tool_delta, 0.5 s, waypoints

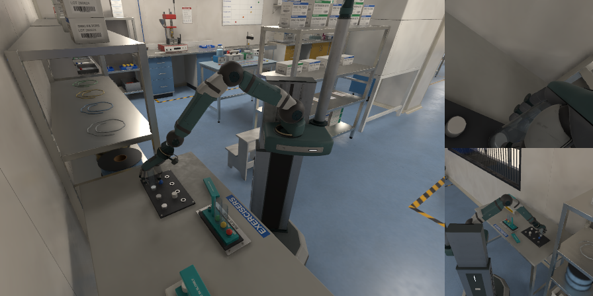R -314 682 832, -4 100 -1, -97 -5 -23, 28, tips 15 26 124, 24 68 125, 6 68 125. Base. Camera 1587, 1 52 86, 100 -1 0

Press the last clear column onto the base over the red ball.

R505498477499500499484t501510498i499495499m500496499 B500500500
